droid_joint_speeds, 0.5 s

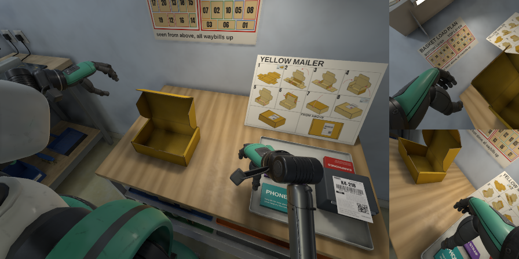R joints -11 51 38 130 78 -82 -14, 400 -343 899, 3 5 -100, 86 50 5, 90, tips 15 -5 124, 21 99 125, 4 99 125, -13 99 122, -28 99 105. L joints 54 73 -24 143 49 -61 48, 488 164 1068, 51 -16 -84, -80 28 -54, 44, tips 15 -17 125, 21 -76 125, 4 -77 125, -12 -77 121, -28 -79 109. Torso joints 189. Base. Camera 102 -327 1392, 61 30 -73, 35 -93 -9

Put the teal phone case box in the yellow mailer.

[-0.11, -0.12, 0.29, -0.16, -0.32, -0.07, 0.22, 0.06, 0.000, 0.000, 0.000, 0.000, 0.000, 0.000, 0.000, 0.000, 0.000, 0.000, 0.000, 0.000, 0.000, 0.000, 0.000, 0.00, 0.00, 0.00, 0.00, 0.00, 0.00, 0.00, 0.54, 0.000, 0.000, 0.000, 0.000, 0.000, 0.000, 0.000, 0.000, 0.000, 0.000, 0.000, 0.000, 0.000, 0.000, 0.000, 0.000, 0.000, 0.000, 0.000]
